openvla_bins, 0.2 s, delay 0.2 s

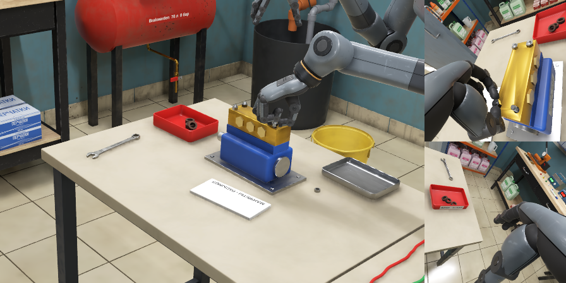R 179 -335 1959, -5 90 43, -100 -6 0, 96, tips 17 -13 122, 29 106 123, 6 107 125, -18 107 121. L 140 -35 1598, -4 90 44, 100 7 -6, 3, tips 18 -32 108, 25 -59 109, 6 -43 75, -13 -40 66. Base. Camera 787, 5 -90 -43

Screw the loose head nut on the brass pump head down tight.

128 128 128 128 128 128 255 128 128 128 128 128 128 128 128 128 128 128 128 127 128 129 126 157 143 0 129 117 123 127 136 121 128 128 126 128 128 126 128 128 128
